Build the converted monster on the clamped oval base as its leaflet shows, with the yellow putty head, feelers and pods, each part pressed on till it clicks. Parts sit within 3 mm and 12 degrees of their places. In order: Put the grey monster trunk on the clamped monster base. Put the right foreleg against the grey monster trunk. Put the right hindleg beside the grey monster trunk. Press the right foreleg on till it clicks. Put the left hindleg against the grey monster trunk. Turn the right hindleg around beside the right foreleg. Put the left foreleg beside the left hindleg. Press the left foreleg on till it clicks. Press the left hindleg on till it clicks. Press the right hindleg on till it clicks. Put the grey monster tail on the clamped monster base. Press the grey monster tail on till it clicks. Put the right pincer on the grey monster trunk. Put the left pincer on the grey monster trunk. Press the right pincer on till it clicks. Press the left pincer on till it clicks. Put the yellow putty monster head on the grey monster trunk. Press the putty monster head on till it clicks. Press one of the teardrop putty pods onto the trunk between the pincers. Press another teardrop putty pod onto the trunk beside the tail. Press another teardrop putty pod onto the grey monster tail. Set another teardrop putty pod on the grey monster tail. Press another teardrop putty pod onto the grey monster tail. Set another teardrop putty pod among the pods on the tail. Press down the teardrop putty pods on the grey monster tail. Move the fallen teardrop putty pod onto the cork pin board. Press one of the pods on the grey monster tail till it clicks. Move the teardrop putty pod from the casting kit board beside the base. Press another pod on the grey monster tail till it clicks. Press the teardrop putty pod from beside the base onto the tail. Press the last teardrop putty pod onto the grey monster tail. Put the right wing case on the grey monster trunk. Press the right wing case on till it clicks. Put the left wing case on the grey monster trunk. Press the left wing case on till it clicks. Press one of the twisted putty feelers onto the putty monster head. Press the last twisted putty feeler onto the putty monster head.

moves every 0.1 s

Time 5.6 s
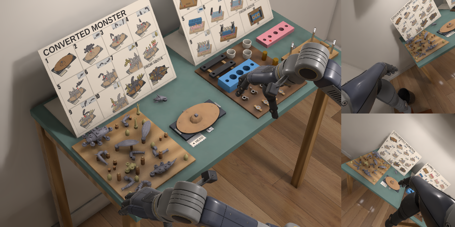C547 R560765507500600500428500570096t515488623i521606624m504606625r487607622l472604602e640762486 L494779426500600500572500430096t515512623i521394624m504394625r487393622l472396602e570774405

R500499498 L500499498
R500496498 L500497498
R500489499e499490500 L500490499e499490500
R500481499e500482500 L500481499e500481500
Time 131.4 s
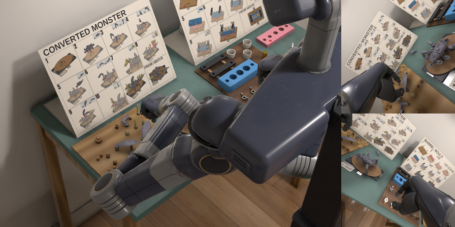C547 R578803563500600500433500574006t515532625i515562626m506544574r490540566l479539560e588794483 L492812530477597501534509406007t515469624i515437626m506457574r490460566l479461560e471774438

L478501471492528502500e474458456
L482510477493523502500
L490525487496513501500
L495530495498505500500
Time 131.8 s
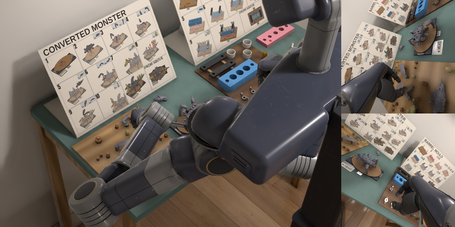C547 R578803563500600500433500574006t515532625i515562626m506544574r490540566l479539560e588794483 L484818520474597499502500400007t515469624i515437626m506457574r490460566l479461560e464762424

L497525499500502500500
L498515500
hold
hold
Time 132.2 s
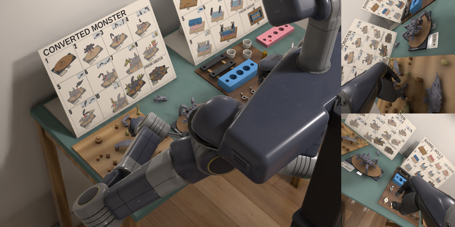C547 R578803563500600500433500574006t515532625i515562626m506544574r490540566l479539560e588794483 L483825520474597500500500400007t515469624i515437626m506457574r490460566l479461560e466764422

hold
hold
hold
L501500501
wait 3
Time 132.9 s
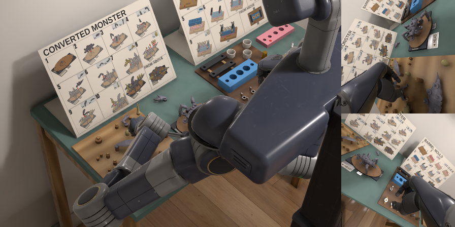C547 R578803563500600500433500574006t515532625i515562626m506544574r490540566l479539560e588794483 L483825520474597500500500400007t515469624i515437626m506457574r490460566l479461560e466764422

L500505499500501500500t500496499i500504499
L498510499499503500500t501489497i502511497m500500498r500500498l500500498
L497512499t501495499i501505499m500499500r499500500l500500499
L498511500t501489496i502510496m500500498r500500498l500500498
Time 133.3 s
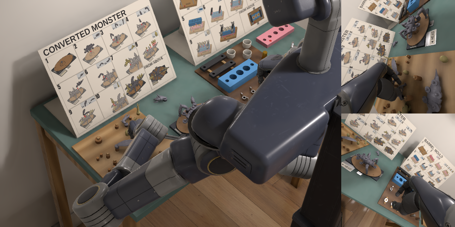C547 R578803563500600500433500574006t515532625i515562626m506544574r490540566l479539560e588794483 L482829520474597500497499400000t516461623i517445624m506457573r490460565l479461559e466764422

L499509500t500506502i499494502m500500501r500500501l500500501
L499506500t499506502m500500501
Lt499509503
Li499495501
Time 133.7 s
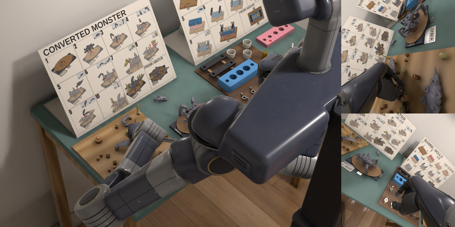C547 R578803563500600500433500574006t515532625i515562626m506544574r490540566l479539560e588794483 L482832520474597500497499400001t515466624i516443625m506456574r490460566l479461559e466765422

hold
Li498494501
Rt500498500i500502500 Lt500496500i499500501
Lt500495500i500502501
Lt500494500i500503501
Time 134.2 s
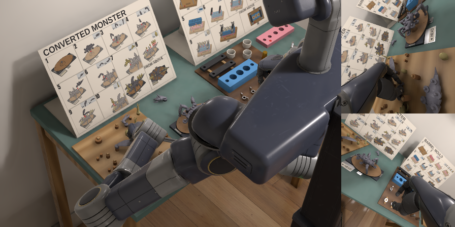C547 R578803563500600500433500574007t515531625i515563626m506544574r490540566l479539560e588794483 L482831520474597500497499400002t515465625i516441625m506456574r490460566l479461560e466765422

Rm500499500 L500501499500500500500t500495500i501505500
Lt500495500i501506500
Lt501497499i501505499
Lt501497498i501505498m500500498r500500498l500500498
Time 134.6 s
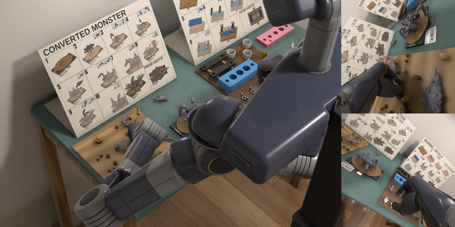C547 R578803563500600500433500574008t515530625i515564626m506543574r490540566l479539560e588794483 L482831520475597500497500400000t515461625i516444627m506456574r490460566l479461560e466765422

Li501504498m500500497r500500497
Li500502498m500500497l500500497
Li500501499m500500497r500499498l500499498
L501501498
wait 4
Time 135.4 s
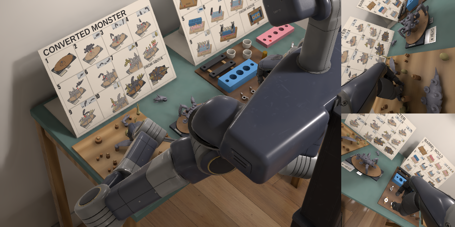C547 R578803563500600500433500574008t515530625i515564626m506543574r490540566l479539560e588794483 L482831521474597500497500400000t515462624i516446626m506456569r490459562l478460556e466765422

R500499499500499500500
R499499499500498501500
R498499500499497501500 L500498498
R498499500499497502500 L501495498
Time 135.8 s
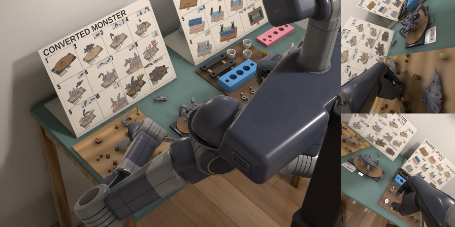C547 R577803563499600499430500572008t515530625i515564626m506543574r490540566l479539560e589795484 L481831520475597500497499400000t515462624i516447626m506456569r490459562l478460556e466765422

R498499500499496502500 L501490499
R498499499499494503500 L501485500
R496498500499492504500 L501476500t500493499i501503499r500500499
R494497500498491505500 L501467500e489480503
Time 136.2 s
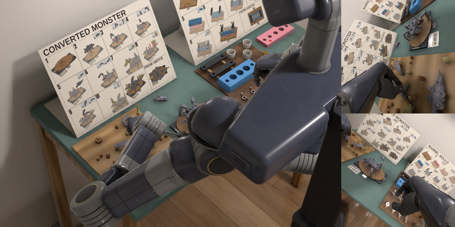C547 R575802563494600497424498565008t515530625i515564626m506543574r490540566l479539560e592796488 L482823520475597500497499400000t515461624i517450625m506456569r490459562l478460556e465762422

R492497500498489506500 L501455500t500493499i500503499
R491497500498487506500 L502447501500502500500t500495500i500501500m500500501r500500501
R490497499498485507500 L505453503501511498500m500500502r500500502l501501502
R489496499498484509500 L509465506502521497500t500494499i500502500m500500503r500501503
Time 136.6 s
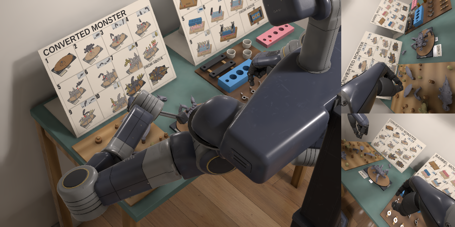C547 R570801562486599491413491548008t515530625i515564626m506543574r490540566l479539560e599799496 L483803521476597504486501401000t515459625i517448626m506456571r490459563l479461557e459749423

R488496500498483510500 L511480507503527497500i500504499m500500502
R488496500499483511500 L511493508503529498500
R487496500500482512500 L511500509504529499500r499500500
R486495500500481512500 L510500509506529500500m500500499l500500499
